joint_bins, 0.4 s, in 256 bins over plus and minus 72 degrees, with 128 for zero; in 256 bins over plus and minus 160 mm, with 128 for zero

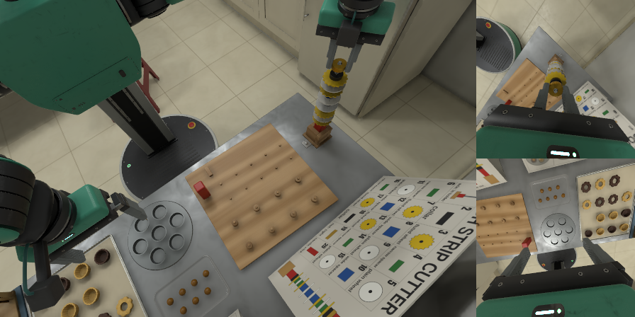R joints 106 27 -88 89 -75 99 -116, 603 -92 1047, 0 0 -100, 0 -100 0, 110. L joints 109 63 -90 89 99 -107 -30, 582 455 1057, -1 0 -100, 85 53 0, 27. Torso joints 529. Camera 816 95 1457, -42 15 -90, 57 81 -13

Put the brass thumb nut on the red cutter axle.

128 128 128 128 128 128 128 255 129 128 126 128 129 129 204 0 128
